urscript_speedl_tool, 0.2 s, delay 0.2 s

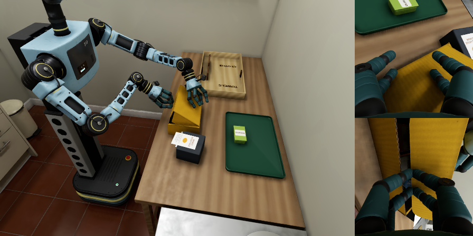R -31 720 872, 80 58 -12, 57 -81 -9, 0, tips 19 -7 130, 19 4 129, -19 4 129, -19 -7 131. L 126 716 874, 39 70 -60, -60 -30 -74, 59, tips 19 38 131, 19 -38 131, -19 -39 131, -19 38 131. Base. Camera 1679, 0 69 73, 100 0 0

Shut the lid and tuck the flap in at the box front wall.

speedl(in_tool([0.001, -0.014, 0.013, 0.00, 0.00, 0.00]), a=5) # right
rq_move(255) # right
set_thumb([0.000, -0.037, 0.017]) # right
set_index([0.000, 0.054, 0.029]) # right
set_middle([0.000, 0.054, 0.024]) # right
set_ring([0.000, -0.055, 0.032]) # right
speedl(in_tool([-0.010, 0.006, -0.003, 0.09, 0.32, 0.22]), a=5) # left
rq_move(119) # left
set_thumb([0.000, 0.000, 0.000]) # left
set_index([0.000, 0.000, 0.000]) # left
set_middle([0.000, 0.005, -0.002]) # left
set_ring([0.000, 0.000, 0.000]) # left
set_base([0.000, 0.000, 0.00])
